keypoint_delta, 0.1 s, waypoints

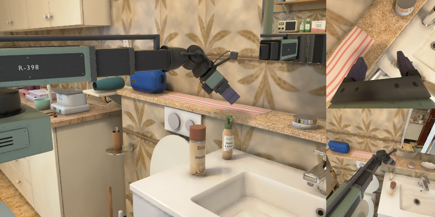R 225 196 1011, 71 70 -3, -3 -1 -100, 76. Base. Camera 1287, 0 23 97, 100 1 0

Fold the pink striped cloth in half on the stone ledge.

R568506532439528533489528539 B500500500
